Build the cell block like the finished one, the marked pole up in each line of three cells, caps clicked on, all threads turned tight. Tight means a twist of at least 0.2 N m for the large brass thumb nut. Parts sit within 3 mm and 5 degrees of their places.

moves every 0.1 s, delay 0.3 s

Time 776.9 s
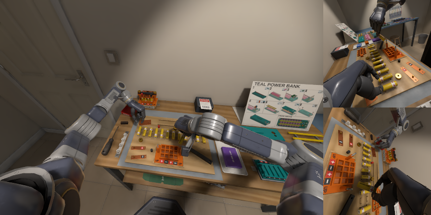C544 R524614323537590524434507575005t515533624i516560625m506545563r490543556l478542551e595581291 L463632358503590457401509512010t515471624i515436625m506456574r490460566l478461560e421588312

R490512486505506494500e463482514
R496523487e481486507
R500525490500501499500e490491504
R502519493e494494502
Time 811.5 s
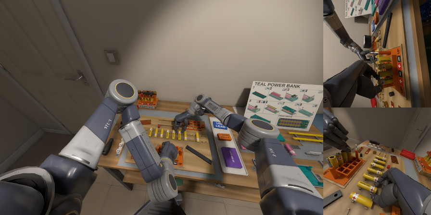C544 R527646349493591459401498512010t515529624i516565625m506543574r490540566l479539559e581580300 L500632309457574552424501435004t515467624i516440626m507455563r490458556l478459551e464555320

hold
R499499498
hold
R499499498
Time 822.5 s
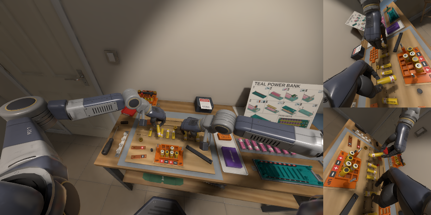C544 R534626331507599511414501551011t515528624i515565626m506544574r490540566l479540559e617558271 L493620340492599510405496469004t515466624i516440625m507455563r490458557l478459551e400549305

R525508519481485507500e478519528 L514487481516484511500
R523507518482486506500e472509535 L514488481515484511500
R521506516484487504500 L514490482514485511500
R517505513487489503500 L512494483512487510500
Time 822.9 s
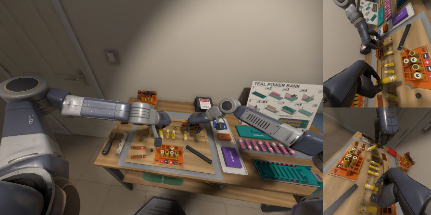C544 R545629338496599484405501533011t515528624i515565626m506544574r490540566l478539560e612572277 L498614331473592530415493447004t515466624i516440625m507455563r490457556l478458551e417542314

R512503508491493502500 L508504484509491507500
R507501504495496500500 L503515485505495505500e538504503
L499523487502497503500e526508502
L497524490e514513503
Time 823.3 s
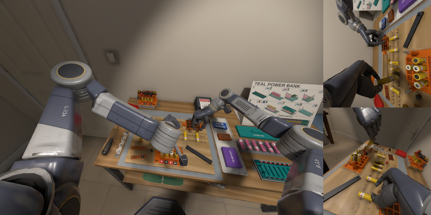C544 R553632344493592461401499515011t515528624i515565626m506544574r490540566l478539560e598574290 L503610324454579540429494430004t515466624i516440625m507455563r490457556l478458551e445540320

L497518493
L498510496
R499500499
hold
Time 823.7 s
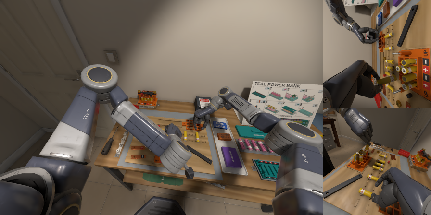C544 R554632345495591458401500512011t515528624i515565626m506544574r490540566l478539560e597574292 L503620319449576541432493427004t515466624i516440625m507455563r490457556l478458551e453545321

hold
L499500499
hold
hold
R498499498
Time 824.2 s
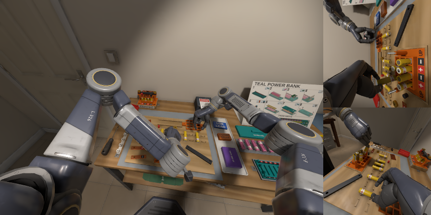C544 R554632345495591458401500512011t515528624i515565626m506544574r490540566l478539560e597574292 L502622319449576540432493427004t515466624i516440625m507455563r490457556l478458551e454546321

hold
hold
R499503499 L500507497500499495500
R499509499 L501514496501498492500
R498517499 L502514496501499494500
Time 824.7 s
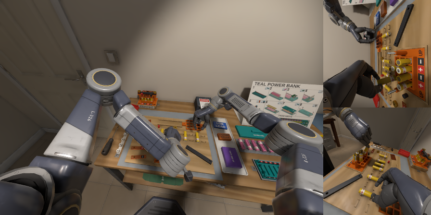C544 R554632344495591459401500512011t515528624i515565626m506544574r490540566l478539560e597574292 L502622319449576540432493427004t515466624i516440625m507455563r490457556l478458551e453546321

R499522500 L502510496
R499521499499501500500 L501507497
R499517499 L500506498
R499512499 L499504500501500501500
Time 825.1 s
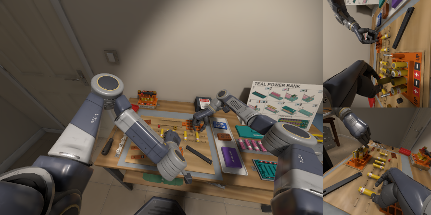C544 R554639345495591458401500512011t515528624i515565626m506544574r490540566l478539560e595578292 L504627318455580540433499426004t515466624i516440625m507455563r490457556l478458551e454551322

R499507499 L498502500503500503500t504483494i502515495e510500498
L500502497507500505500
L503503494510500507500
L505504492511501508500
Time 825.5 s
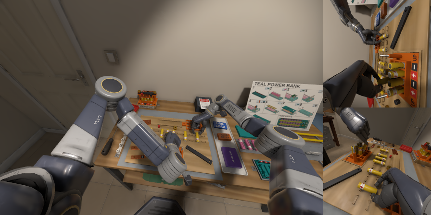C544 R554645345494590458401500513011t515528624i515565626m506544574r490540566l478539560e593581293 L504629318453578542433499426004t515466624i516440625m507455563r490457556l478458551e457552321

L505504491511504507500
R499500499 L504504492507506503500
L502504493502506500500
L500502495498505496500
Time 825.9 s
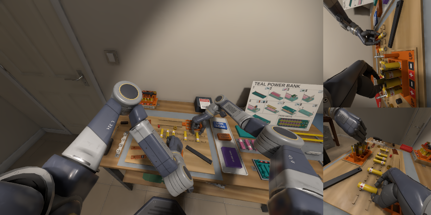C544 R554645345494590458401500513011t515528624i515565626m506544574r490540566l478539560e592581293 L505631315447565555430504428004t516466624i516439625m507455563r490457556l478458551e471557319

L499501497495504494500e486492505
L499501498493503493500
L499501498493502493500
L500501498496502496500
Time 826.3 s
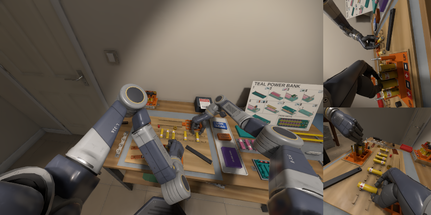C544 R554645345494590458401500513011t515528624i515565626m506544574r490540566l478539560e592581293 L506632314454568558425506434004t515465624i516439625m507455563r490457556l478458551e470556319

hold
hold
hold
L499501498e491511503
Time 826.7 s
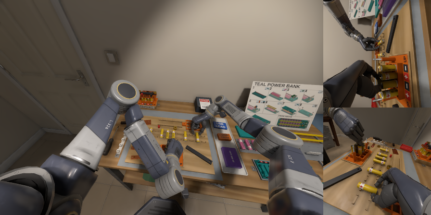C544 R554646345494590458401500513011t515528624i515565626m506544574r490540566l478539560e592581293 L507633314460574554424506435003t514465624i516439625m507455563r490457556l478458551e465555320

Le484521505
Re499498502 Le481527503
Le482528502
Rt500504500i500494500 Lt503492498i501508498e488520500
Lt499500500i500501500
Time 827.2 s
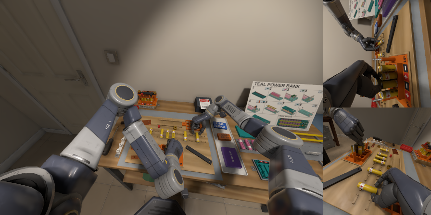C544 R554645345494590458401500513011t515528624i515565626m506544574r490540566l478539560e592580293 L507632314460574554424506436003t514465624i516439625m507455563r490457556l478458551e460562321

Rt501500500i501493500 Lt500502500i500499500e501498500
Ri501495500 Lt501503500i500498500
Rt501507498i501493497m500500499l501500499 L499498499i500497500
Rt501515496i502488495m500500497r500500497l501500497 L499494499t502502500
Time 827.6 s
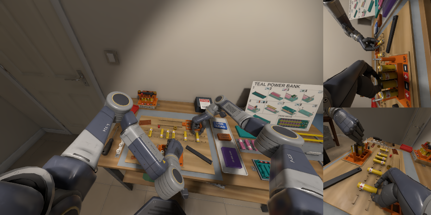C544 R554645345494590458401500513007t515530624i515560626m506544574r490540566l478539560e592580293 L507632313460574554424506435005t512466624i516437626m507455563r490457556l478458551e458567322

R500496498t501520494i503485493 L499485500t501502500
R499491498m500500497r500500497l501500497 L499475501t501502500i500501499m500501502r500501501l500501501
R499483497501500500500m500500497r500500497l501500497 L498474504498501499500t501502500m500501505r500500503l501502503e484480503
R498473494501500499500t502517495m500500497 L495478508495503497500m500500506r500501504l501503504
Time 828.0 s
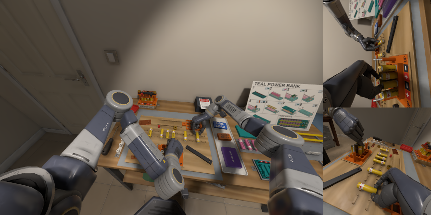C544 R554645345494590458401500513006t515530624i516558625m506544572r490540564l479539558e593580293 L507630313460574554424506436009t514468624i516435626m507455563r490457556l478458551e457565322

R495469492504503497500i501484494m500500497r500500497l500500498 L491487513492507495500i499500500r500502507l500501504
R490472490510507495500 L487497517488510493500m500499504r500501505l500501503
R487476488514510493500t504517495m500500497r500501497l500500498e533482471 L483503520485512492500t500501501r500501505
R484478485517512491500e531476470 L481506522483514491500r500500502l501500502e412493470
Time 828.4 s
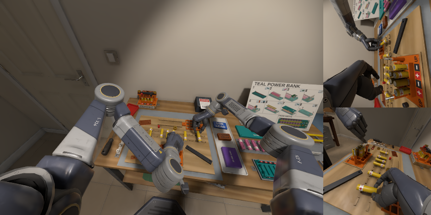C544 R553637343495591459401501514004t514531624i517558625m506544569r490540561l479539555e599575289 L506621316464578551422505438010t515470624i516436625m507456568r490459560l478461554e443556322

R482480484519512489500m500500497r500501498l500501498e523472475 L481507524481515491500m499500502r500500502e420500462
R480482484518512489500e515469482 L483505523482514492500l501500502e445496466
R481484485516511490500t502516495m500501497r500501499l500501499 L486504520485512493500l500500502e469486476
R482486486514510490500 L488504519487510494500m500501501e484487485
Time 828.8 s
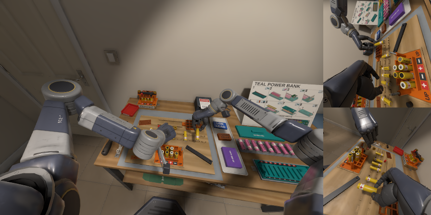C544 R548627339503598482405508531005t515532624i516558625m506544566r490541558l479539553e613565276 L499623325482592536411501454011t515471625i515435625m507455571r490460565l478461557e408553311

R483488488512509490500 L490504518488509495500l500500501e489499491
R482489488511509490500r499501499l500501499e487467511 L490504518487509497500m500501501e492518495
R481490487511510488500e483479517 L488505520484511497500e495542499
R479489486511511486500e474483526 L486506522482514497500e503549504
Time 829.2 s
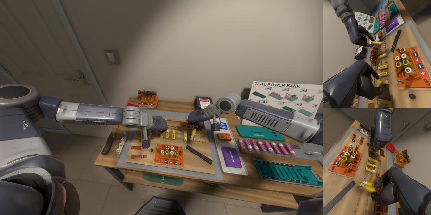C544 R541620334519598504414514548005t515532624i516558625m506545563r490542557l478541551e614548275 L494625334496599516405501469011t515471625i515435625m506456573r490460566l478461559e398549303

R475488487512512484500 L485507523481515498500e516539512
R473488487512513483500 L486507523480515499500e530527521
R473489487511513483500 L487507523481514499500e537516524
R473490488510513483500e430497538 L488507521483513500500
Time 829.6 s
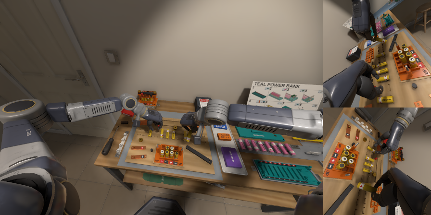C544 R533615329539590516426521564005t515532624i516558625m506545563r490543556l478542551e602538286 L488628343501600491401499486011t515471625i515435625m506457574r490460566l478461560e400566305

R477496488509511485500e436506529 L490505516487510501500
R484506488506507489500 L494503510491507501500
R490515489503504493500 L497501505495504501500
R496524488
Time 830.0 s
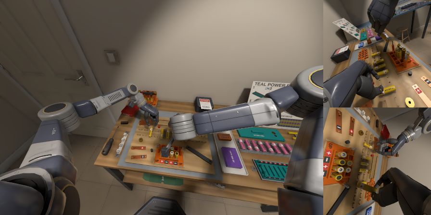C544 R522610324564574520446526580005t515532624i516558625m506545563r490543556l478542551e573535301 L483631352497593464400500508011t515471625i515435625m506457574r490460566l478461560e417572314

R499524490 L500499499
R500517493
R501510495
hold
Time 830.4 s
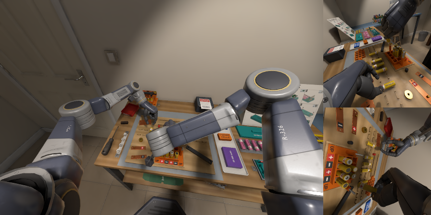C544 R518618320572567519452527584005t515532624i516558625m506545563r490543556l478542551e562541306 L482631354495590458401500513011t515471625i515435625m506457574r490460566l478461560e422572317

hold
hold
hold
hold
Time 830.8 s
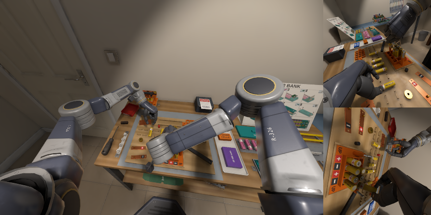C544 R518621318572567519452527584005t515532624i516558625m506545563r490543556l478542551e561543306 L481631354495591458401500513011t515471625i515435625m506457574r490460566l478461560e421572317

R501500500
R502500500
hold
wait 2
R500508498500501501500t501517495r500501500e497503501 L500504499
